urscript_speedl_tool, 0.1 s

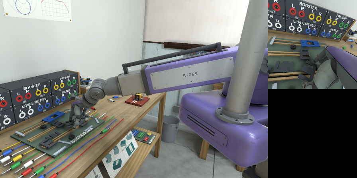R -260 412 702, -28 94 -19, -56 0 83, 28, tips 15 13 122, 15 80 123, 7 32 76, -8 29 69, -16 30 59. Base. Camera 466, 2 32 95, 100 -5 0

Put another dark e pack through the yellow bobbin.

speedl(in_tool([0.000, 0.000, 0.000, 0.00, 0.00, 0.00]), a=5)
rq_move(219)
set_thumb([0.000, 0.000, 0.000])
set_index([0.000, 0.000, 0.000])
set_middle([0.000, 0.000, 0.000])
set_ring([0.000, 0.000, 0.000])
set_little([0.000, 0.000, 0.000])
set_base([0.000, 0.000, 0.00])
